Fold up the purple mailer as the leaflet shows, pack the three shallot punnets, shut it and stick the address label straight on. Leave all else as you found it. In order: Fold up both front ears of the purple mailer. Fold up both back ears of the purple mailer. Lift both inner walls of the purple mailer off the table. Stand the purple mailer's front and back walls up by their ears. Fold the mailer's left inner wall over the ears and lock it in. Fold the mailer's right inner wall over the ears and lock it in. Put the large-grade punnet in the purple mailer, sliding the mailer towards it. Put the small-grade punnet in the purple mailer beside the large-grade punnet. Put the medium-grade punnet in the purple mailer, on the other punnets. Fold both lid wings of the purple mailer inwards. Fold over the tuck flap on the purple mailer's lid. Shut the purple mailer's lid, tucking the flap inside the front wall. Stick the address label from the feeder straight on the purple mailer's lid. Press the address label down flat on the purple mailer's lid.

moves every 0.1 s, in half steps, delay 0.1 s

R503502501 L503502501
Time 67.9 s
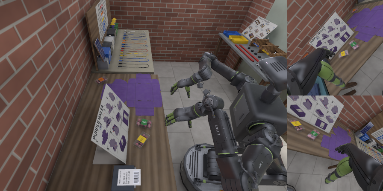C543 R570679444501600500404501527096t515488623i521606624m504606625r487607622l472604602e624644507 L551661370501600501596500473096t515512623i521394624m504394625r487393622l472396602e589645295

B501497501
B504491504
B508482507
B512473510
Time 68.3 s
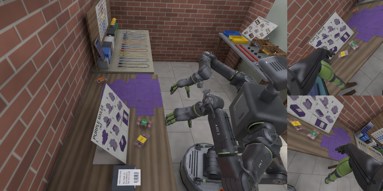C543 R568679448501600500403501526096t515488623i521606624m504606625r487607622l472604602e622644510 L551661374501600501597500475096t515512623i521394624m504394625r487393622l472396602e590645299

L500500507 B516465514
B519457517
R499502503 B522451519
B525447521
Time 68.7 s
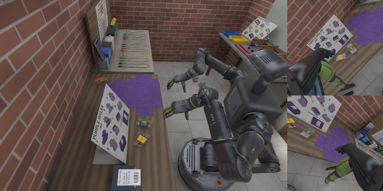C543 R562679464501600500402501521096t515488623i521606624m504606625r487607622l472604602e613644528 L549661389501600501598500480096t515512623i521394624m504394625r487393622l472396602e591645314

B527443523
B527441524
L501502502 B528439524
B528440523
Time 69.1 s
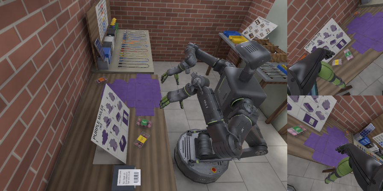C543 R554679482501600500401501514096t515488623i521606624m504606625r487607622l472604602e599644551 L545661406501600501599500487096t515512623i521394624m504394625r487393622l472396602e592645337

B527441523
B525444522
B523449521
B521454519
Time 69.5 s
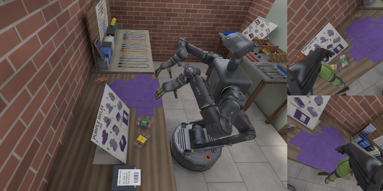C543 R543679501501600500400501507096t515488623i521606624m504606625r487607622l472604602e584644573 L540661425501600501600499493096t515512623i521394624m504394625r487393622l472396602e592645359

B518460516
B515467513
B511476509
B507485506
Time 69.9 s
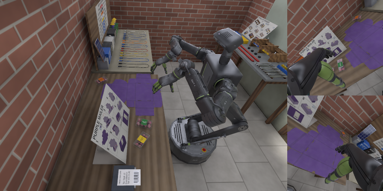C543 R536679513501600500400501503096t515488623i521606624m504606625r487607622l472604602e574644585 L536661436501600501600499498096t515512623i521394624m504394625r487393622l472396602e591645371

hold
hold
hold
hold
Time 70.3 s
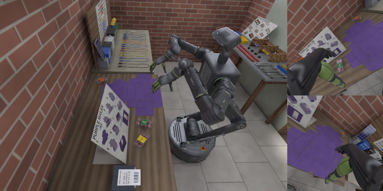C543 R536679512501600500400501503096t515488623i521606624m504606625r487607622l472604602e573644586 L536661436500600501600500498096t515512623i521394624m504394625r487393622l472396602e591645373

hold
hold
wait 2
R503502501
R503506498498502497500
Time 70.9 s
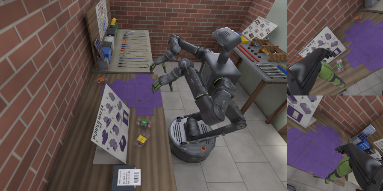C543 R536679512501600500400501503096t515488623i521606624m504606625r487607622l472604602e573644586 L536661436501600501600499498096t515512623i521394624m504394625r487393622l472396602e591645373

R508510495493502493500
R511514491491504489500
R514516489488506484500e499504498
R518518484485508481500e499502498
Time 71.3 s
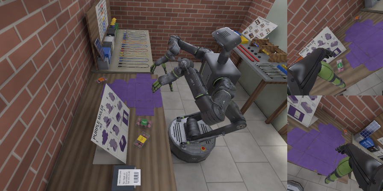C543 R539682509511599492401512507096t515488623i521606624m504606625r487607622l472604602e572645586 L536661436501600501600499498096t515512623i521394624m504394625r487393622l472396602e591645373

R524522482483512478500e498508501
R528524477480514472500e496514498
R530522473477516467500e496516498
R535520470476518463500e496516498
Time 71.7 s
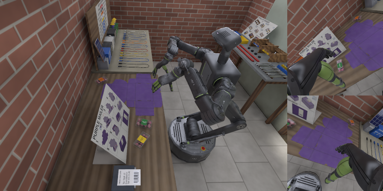C543 R545686504528593477406531513096t515488623i521606624m504606625r487607622l472604602e572648586 L536661436501600501600500498096t515512623i521394624m504394625r487393622l472396602e591645373

R539518468474520460500e497518499
R541514464473524453500e497520499
R541508464472528449500e497524499
R543502460473532443500e497526499
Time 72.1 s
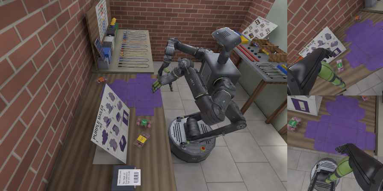C543 R555688494552568448430569520096t515488623i521606624m504606625r487607622l472604602e571653585 L536661436500600501600500498096t515512623i521394624m504394625r487393622l472396602e591645373

R542494459476534440500e497522495
R538486459475536435500e497526495
R533476460476538430500e497528499
R525466460477538424500e500530500
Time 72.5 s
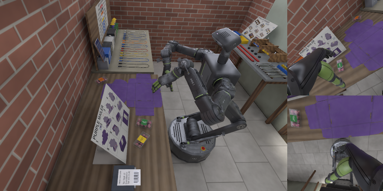C543 R563683484559532425473594519096t515488623i521606624m504606625r487607622l472604602e571658585 L536660436500600501600500498096t515512623i521394624m504394625r487393622l472396602e591645373

R516460461479538419500e498534494
R505450463481538415500e500530496
R492444469482538412500e503532501
R475434476477536412500e506532506
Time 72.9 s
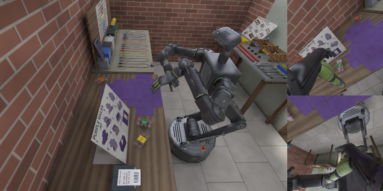C543 R563670475538486409539592502096t515488623i521606624m504606625r487607622l472604602e571666584 L536661436501600501600499498096t515512623i521394624m504394625r487393622l472396602e591645372

R455424481471538414500e509528511
R434420493466542417500e512532511
R410420508461548428500e518528521
R393428526460556445500e521516529
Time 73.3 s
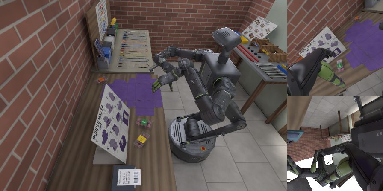C543 R546651473488453412579548463096t515488623i521606624m504606625r487607622l472604602e573671587 L536661436500600501600500498096t515512623i521394624m504394625r487393622l472396602e591645372

R391442541465562463500e523510533
R395458555475564476500e524504534
R400474566484564482500e527504535
R405490578494566483500e526500533
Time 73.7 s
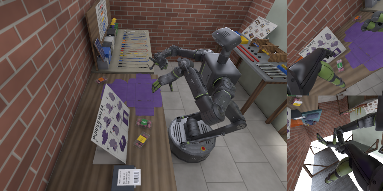C543 R520641486440446441559520422096t515488623i521606624m504606625r487607622l472604602e578673594 L536661436501600501600499498096t515512623i521394624m504394625r487393622l472396602e591645373

R414506584501564480500e530500535
R421522591507562474500e529496534
R429538600510558467500e529496531
R440558603513552458500e529494531
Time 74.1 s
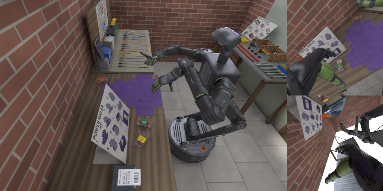C543 R500646507410464474521516404096t515488623i521606624m504606625r487607622l472604602e584672601 L536661436501600501600499498096t515512623i521394624m504394625r487393622l472396602e591645372

R454574603513546449500e527492528
R470586602510540441500e526492526
R489594597506534435500e524490523
R508594587501526431500e522490519
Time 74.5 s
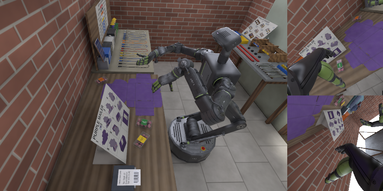C543 R494670534401515505497519402096t515488623i521606624m504606625r487607622l472604602e590670607 L536661436501600501600499498096t515512623i521394624m504394625r487393622l472396602e591645373

R523588573495522432500e521494518
R533578559489518435500e519496514
R543570548485516436500e514494510
R548558538482514438500
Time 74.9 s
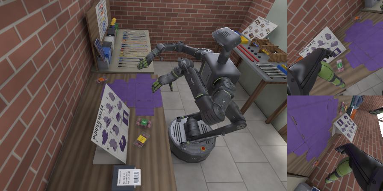C543 R501686546418556514493514401096t515488623i521606624m504606625r487607622l472604602e595669610 L536661436500600501600500498096t515512623i521394624m504394625r487393622l472396602e591645373

R551546527480510444500
R552534519480508446500
R552526514479510449500
R549516509480508454500
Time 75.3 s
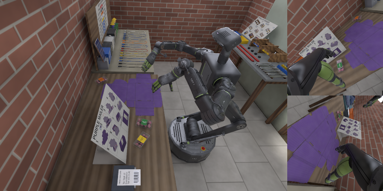C543 R515695550452588506488500401096t515488623i521606624m504606625r487607622l472604602e598669612 L536661436501600501600499498096t515512623i521394624m504394625r487393622l472396602e591645373

R546510506479506459500
R543504504481506462500
R537498502484504468500
R533494500484504472500
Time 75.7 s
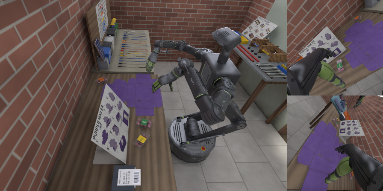C543 R524696551475597495483491402096t515488623i521606624m504606625r487607622l472604602e599669613 L536661436501600501600500498096t515512623i521394624m504394625r487393622l472396602e591645373

R529494501485504474500
R525496503488502477500e505492504
R520496501489500483500
R516494499492500488500
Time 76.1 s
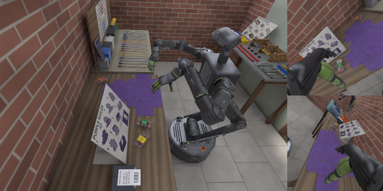C543 R531694550492599485479484404096t515488623i521606624m504606625r487607622l472604602e601668614 L536661436500600501600500498096t515512623i521394624m504394625r487393622l472396602e591645373

R513496499495500492500
R507498500496500493500
R503500501
hold
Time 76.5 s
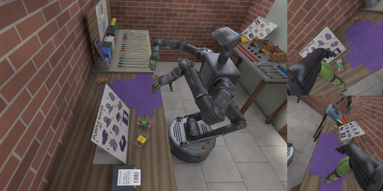C543 R532693550496598483478482404096t515488623i521606624m504606625r487607622l472604602e601668614 L536661436501600501600499498096t515512623i521394624m504394625r487393622l472396602e591645373

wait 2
Li499500500m500510500r500504501
Li497500500m500534493r500524499l501512505
Li495500500m501555471r501557481l504543504
Li495500500m502548457r502559455l507562480
Lm502526462r503537450l505549456
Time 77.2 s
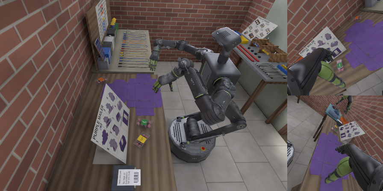C543 R532693550496598483478482404096t515488623i521606624m504606625r487607622l472604602e601668614 L536661436501600501600500498075t515512623i516395624m505449598r488450602l476441604e591645373

Lr501511469l502521457
Lm500502493r501501490l500501476
Lm500500495r500500495l501500494
Lr500499495l501499497
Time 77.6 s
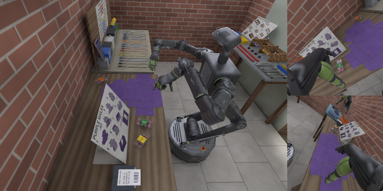C543 R532693550496598483478482404096t515488623i521606624m504606625r487607622l472604602e601668614 L536661436500600501600500498072t515512623i515395624m506457577r490461570l478461561e591645373

Ri499500500m500495500r500499500
Ri497500500m500471496r500482501l500494503
Ri496500500m501447477r501452490l503467506
Ri495500500m502448460r502438461l507440489
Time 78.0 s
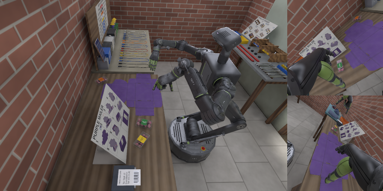C543 R532693550496598483478482404093t515488623i519606624m504586623r488595623l472600605e601668614 L536661436501600501600500498072t515512623i515395624m506456574r490460566l479461559e591645373

Rm502470456r502457450l507444460
Rm501490472r501483461l503472455
Rm500499490l500495471
Rm500499497r500500496l500501492
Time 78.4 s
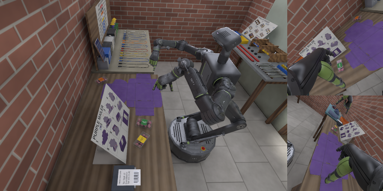C543 R532693550496598483478482404072t515488623i515605624m506544576r490540572l479538566e601668614 L536661436501600501600500498072t515512623i515395624m506456574r490460566l479461559e591645373

Rr501500498l501500498
R494504499t500511501i500484500r501501496l501500497 L502510506501508502500t500489501i500516500
R483512499t500512501i500482498 L502528518502522503500t500488501i500517498
R473516498t500513500i500485494 L501540523502532503500t500487500i500515494
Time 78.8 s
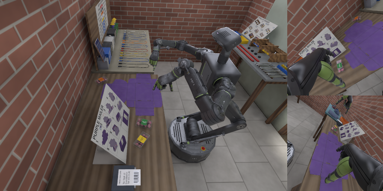C543 R531694550496598483478482404060t515494624i515595625m506543575r490540567l479539561e599669613 L536662437500600501600500493060t515506624i515405625m506456574r490460566l479461559e592647372

R468516499t500510496i501487483 L502542525503536505500t500490496i501514483
R468516499t500511490i501490486 L502542525505538504500t500489490
R470516498t500512484i500497493 L502542525505536504500t500488484i500503493
R470518498t500507489i500499498 L503542527505536504500t500493489i500501498
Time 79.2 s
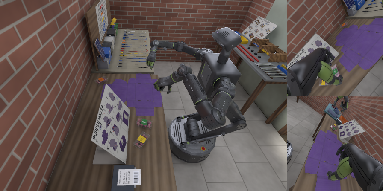C543 R523698550497598483478482404034t516512615i516578608m506543575r490541566l479539560e594670609 L536672444497600504593505463034t516488615i516422608m506456574r490460566l479461559e594653369

R470518498t500504492 L503542527503536505500t500496492
R471516499t499501501i500498499m500500499 L502540525503536505500t499499501
R471516499t500507499i501493498m500500497r500500498l500501498 L502540525505536504500t500493498i501507498m500500497r500500498l500500498
R470516498t500502499i500497499m500500499r500500499l500501500 L500542526505534504500t501499498i500499500m500500499r501500500l500501500
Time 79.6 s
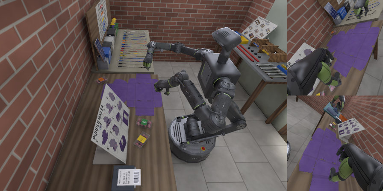C543 R517701550497598483479482404029t515516609i516577608m506543574r490541566l479539560e589672605 L535680449495600507581508442029t515484609i516424607m506456574r490460566l479461559e595658369

R470516498t501505498i501496499m500500498r500500498l500501498 L500542526503534505500i500498500m500500501r500500501l500500501
R468516499t501498498i500504501m500500502r500500501l500500501 L502542525503536505500r500500501
R470516498i499504501 L502540525505536504500t500501500m500500501
R470516498 L500540526505536504500e488516510
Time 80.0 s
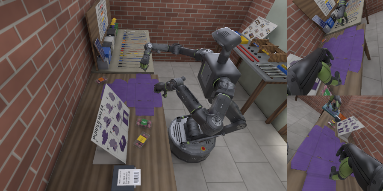C543 R510704549497598483479482404025t516519607i517574607m506543573r491540565l479540559e584673600 L535689455494599511562513423028t516483607i516423607m506456574r490460566l479461560e593663370

R471516499 L500540526503536505500
R481518500503500501500 L501542523502532503500
R497522499 L501546521501528502500
R516524499503500501500 L501546516499522503500
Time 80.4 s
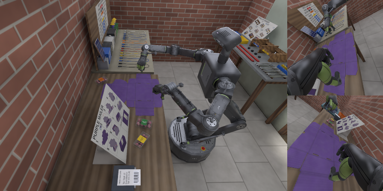C543 R505709549497599484479484404027t516517606i516577608m506543575r491541566l479539559e580673596 L535700461495599515538516409029t516483607i516423607m506456574r490460566l479461560e590668373

R539528501504502500500 L503548512498516501500
R562532501504502500500e547508548 L503550508496510500500
R582538502506500498500e562506555 L502552506494504499500
R594540502506500498500e568506554 L502554503494502499500
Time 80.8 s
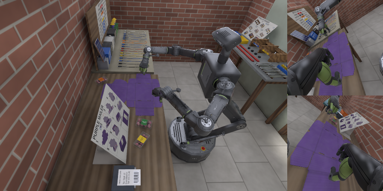C543 R515715549497599487478487403027t516517606i516577608m506543575r491541566l479539559e590676605 L535709463496599513530513405029t516483607i516423607m506456574r490460566l479461560e588673375

R596540502507500500500e570502550 L501554502493500500500
R577532501506500498500e554498536 L503544501494500499500
R535514499 L503520501497500499500
hold
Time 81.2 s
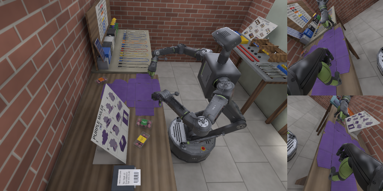C543 R533722550497600492478492403027t516517606i516577608m506543575r491541566l479539559e601676613 L535719463497600509529509405029t516483607i516423607m506456574r490460566l479461560e587675376

R500502500 L499502498
hold
hold
hold
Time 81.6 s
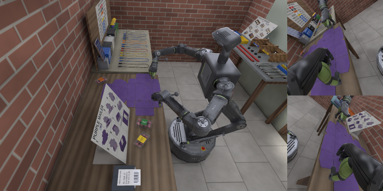C543 R533722550498600492478492403027t516517606i516577608m506543575r491541566l479539559e601676613 L535719463497600508530509405029t516483607i516423607m506456574r490460566l479461560e587675376

R503530501 L496528500
R505558504500498500500 L493554500e497514507
R502558503 L496554500
R500538500 L497538499
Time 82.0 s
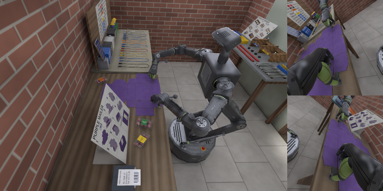C543 R533731551498600492479492403027t516517606i516577608m506543575r491541566l479539559e602679612 L533728463497600508530509405029t516483607i516423607m506456574r490460566l479461560e587678377

R502520499 L503522501
hold
Rt500499501 L500504500
Rt500498501
R502516499 L499504503
